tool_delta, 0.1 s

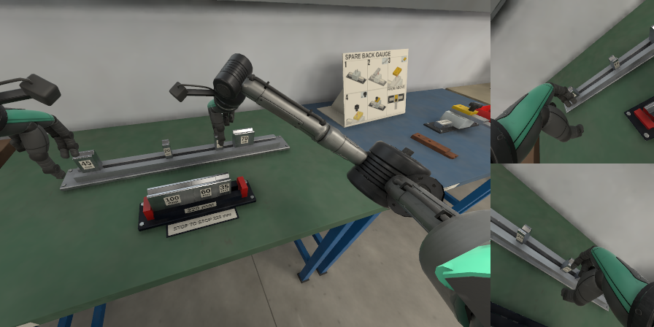R -63 318 464, 1 100 0, -33 0 95, 29, tips 14 16 124, 15 77 126, 6 44 74, -10 40 66, -22 39 59. L -347 270 282, 0 100 0, 32 0 -95, 46, tips 15 -16 125, 24 -77 126, 6 -77 126, -10 -40 66, -21 -39 60. Base. Camera 444, 3 68 74, 100 -5 0

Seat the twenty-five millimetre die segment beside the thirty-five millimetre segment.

R492544504499501500499t500500500i500500500m500500500r500500500l500500500 L500500500500500500499t500500500i500500500m500500500r500500500l500500500 B500500500
